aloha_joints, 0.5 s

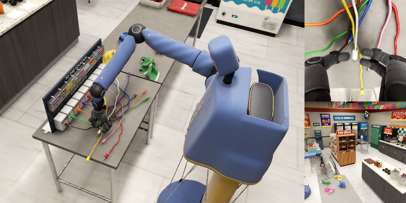R joints 97 15 -122 96 -60 4 -2, 746 -5 44, 0 -1 -100, -99 14 0, 25, tips 0 -25 158, 15 23 160, -15 23 160. Torso joints 762. Base. Camera 150 1082 1547, 16 -69 -71, -95 -30 8
[1.699, 0.264, -2.126, 1.676, -1.052, 0.063, -0.039, 0.17, 0.000, -0.025, 0.158, 0.015, 0.023, 0.160, -0.015, 0.023, 0.160, 0.762, 0.000, 0.000, 0.000]

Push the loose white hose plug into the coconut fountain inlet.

[1.662, 0.251, -2.140, 1.647, -1.042, 0.038, -0.052, 0.17, 0.000, -0.025, 0.158, 0.015, 0.023, 0.160, -0.015, 0.023, 0.160, 0.762, 0.000, 0.000, 0.001]
